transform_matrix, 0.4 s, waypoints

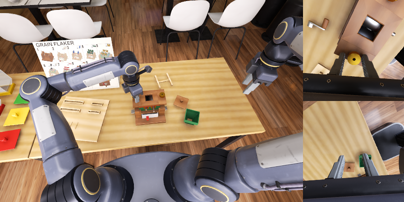R 343 -419 298, -1 0 -100, -92 39 1, 40. L 442 31 151, 0 -1 -100, -92 -40 0, 38. Base. Camera 42 -8 734, 53 -6 -84, -11 -99 0
right matrix: -0.392 -0.920 -0.007 0.343 -0.920 0.392 0.002 -0.419 0.001 0.007 -1.000 0.298; gripper: 0.040
left matrix: 0.397 -0.918 0.003 0.442 -0.918 -0.397 -0.008 0.031 0.009 0.000 -1.000 0.151; gripper: 0.038
base: 0.000 0.000 0.000

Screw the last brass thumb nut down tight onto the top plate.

right matrix: -0.392 -0.920 -0.007 0.343 -0.920 0.392 0.003 -0.419 0.000 0.007 -1.000 0.298
left matrix: 0.939 -0.344 -0.002 0.441 -0.344 -0.939 -0.004 0.030 0.000 0.004 -1.000 0.152
